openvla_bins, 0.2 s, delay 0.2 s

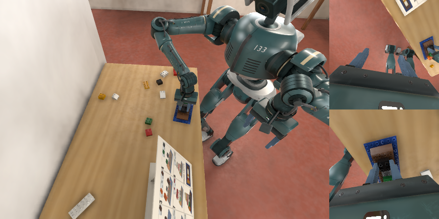R 106 -6 969, -1 61 79, -97 -19 13, 30. L 308 81 588, -2 61 79, -54 -68 50, 82. Base. Camera 815, 2 -61 -79

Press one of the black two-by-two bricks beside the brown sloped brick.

128 130 131 128 128 128 0 128 128 128 128 128 128 191 128 128 128
